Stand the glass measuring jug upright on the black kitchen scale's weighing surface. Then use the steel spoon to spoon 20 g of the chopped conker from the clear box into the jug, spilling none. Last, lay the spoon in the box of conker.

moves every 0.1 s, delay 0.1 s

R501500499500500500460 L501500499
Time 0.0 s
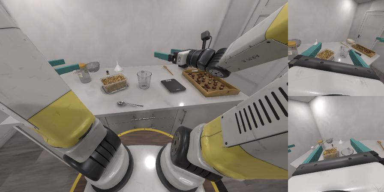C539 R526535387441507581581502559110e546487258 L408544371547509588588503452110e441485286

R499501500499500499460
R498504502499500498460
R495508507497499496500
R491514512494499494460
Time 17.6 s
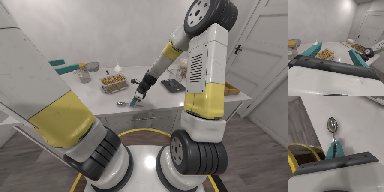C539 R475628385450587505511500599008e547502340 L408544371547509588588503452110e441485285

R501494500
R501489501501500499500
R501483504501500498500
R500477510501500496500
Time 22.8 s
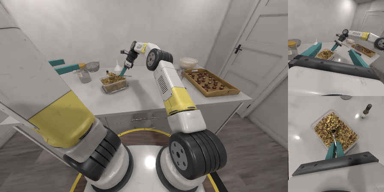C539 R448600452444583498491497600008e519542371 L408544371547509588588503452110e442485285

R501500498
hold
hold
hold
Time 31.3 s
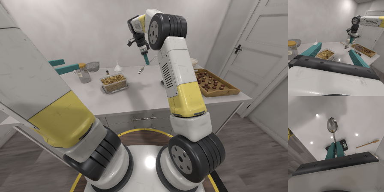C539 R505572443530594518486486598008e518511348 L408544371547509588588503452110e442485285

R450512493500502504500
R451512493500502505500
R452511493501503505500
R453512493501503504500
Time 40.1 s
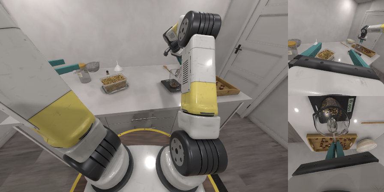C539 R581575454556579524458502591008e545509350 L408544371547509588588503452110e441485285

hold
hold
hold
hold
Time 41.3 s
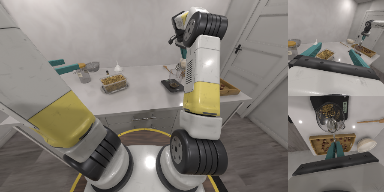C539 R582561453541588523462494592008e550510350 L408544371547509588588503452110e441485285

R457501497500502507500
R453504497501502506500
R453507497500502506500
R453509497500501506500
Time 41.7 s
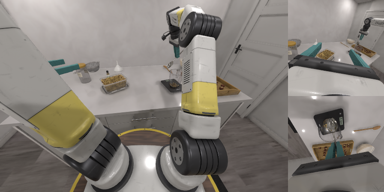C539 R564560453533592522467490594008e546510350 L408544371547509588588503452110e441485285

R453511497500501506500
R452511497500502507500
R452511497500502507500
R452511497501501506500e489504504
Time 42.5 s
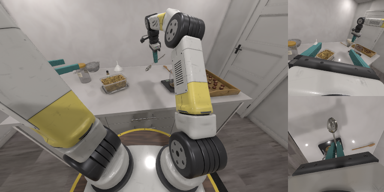C539 R521570451517596520474484595008e534512352 L408544371547509588588503452110e441485285

R451511497501501506500
R452511497500502506500
R452512497500502506500
R452512497500501507500
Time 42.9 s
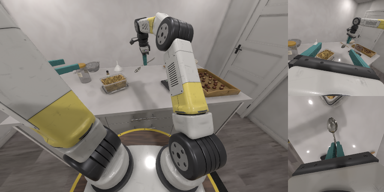C539 R500575450508598521478482596008e526515354 L408544371547509588588503452110e442485285

R452512497501501507500
R452512497501502506500
R451511496500502506500
R451512497500501507500
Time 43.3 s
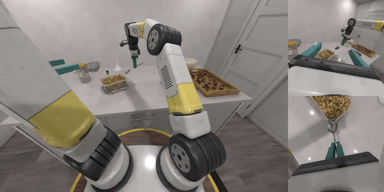C539 R478581450500598521482479596008e517519356 L408544371547509588588503452110e442485285

R453513497501501506500
R455514497501502506500
R461516497500501505500
R470519498499500504500
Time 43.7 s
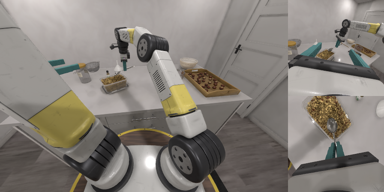C539 R457587449492597521486478597008e507527358 L408544371547509588588503452110e442485285

R478522498499500504500
R485523498499500504500
R488521499498499505500
R489519500497499506500
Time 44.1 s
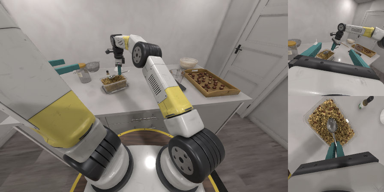C539 R445596448486597519488479597008e503533360 L408544371547509588588503452110e442485285

R489517500497499507500
R489515499497498508500
R490513499497498509500
R492511500496498510500
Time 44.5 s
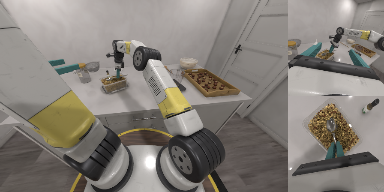C539 R440604449476596515488482598008e504538364 L408544371547509588588503452110e442485285

R493509500496498510500
R495507500497498509500
R496504499498499507500
R498503499498499504518
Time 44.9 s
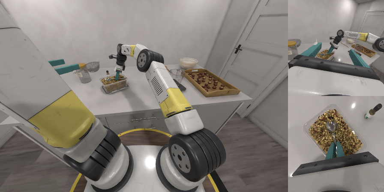C539 R436608449462592509487486598008e508542368 L408544371547509588588503452110e442485285

hold
hold
R501503498
hold
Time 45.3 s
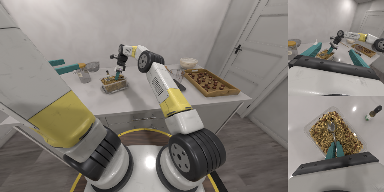C539 R436608450459591507487487598008e508544369 L408544371547509588588503452110e442485285

hold
L501499498
hold
hold
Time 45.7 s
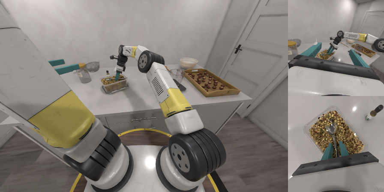C539 R436609449459591506487487598026e509544369 L408544371547509588588503452110e442485285

hold
hold
hold
R502499498
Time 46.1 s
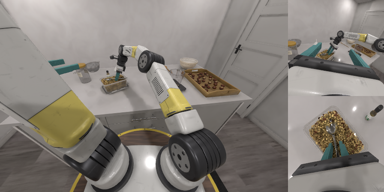C539 R436609449459591507487487598026e509544369 L408544371547509588588503452110e442485285

hold
hold
R501499499
hold
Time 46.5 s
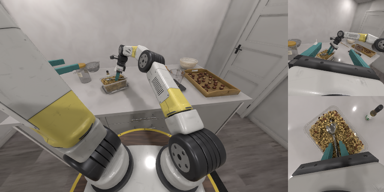C539 R436609449459591507487487598026e509543369 L408544371547509588588503452110e442485285

hold
R503496499
R505491499
R508483498e507495500
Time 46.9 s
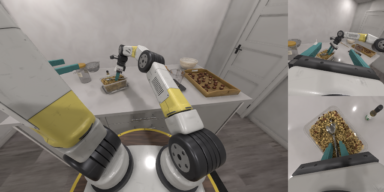C539 R436609449459591506487487598026e509543369 L408544371547509588588503452110e442485285

R510475496500500501540
R513467490500500500540
R514463483500500500540
R514460475500500500536
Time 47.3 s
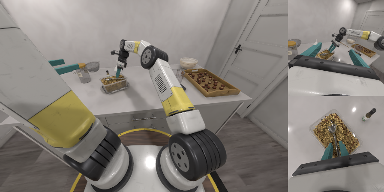C539 R440598448459591507487487598034e513537367 L408544371547509588588503452110e442485285

R514460470
R512462469
R511467472
R508476479
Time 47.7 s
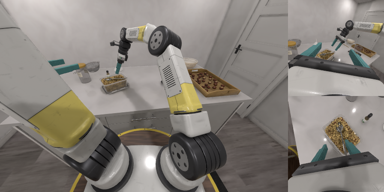C539 R445581436459591507487486598070e521519357 L408544371547509588588503452110e442485285

R506485486
R504493493
hold
hold
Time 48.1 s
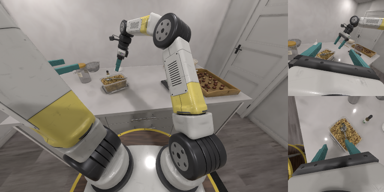C539 R447574430459591507487487598070e525513352 L408544371547509588588503452110e442485285

hold
hold
hold
hold
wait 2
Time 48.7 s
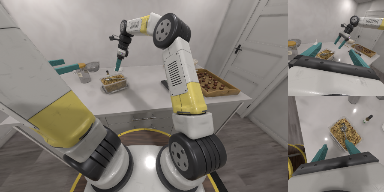C539 R448574430459591507487487598070e525513352 L408544371547509588588503452110e442485285

hold
hold
hold
hold
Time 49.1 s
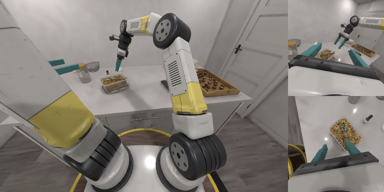C539 R448574430459591507487487598070e525513352 L408544371547509588588503452110e442485285

hold
hold
hold
hold
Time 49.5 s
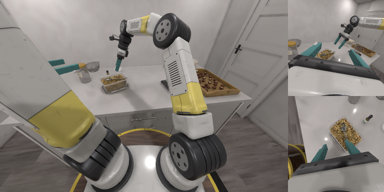C539 R448574430459591507487487598070e525513352 L408544371547509588588503452110e442485285

done
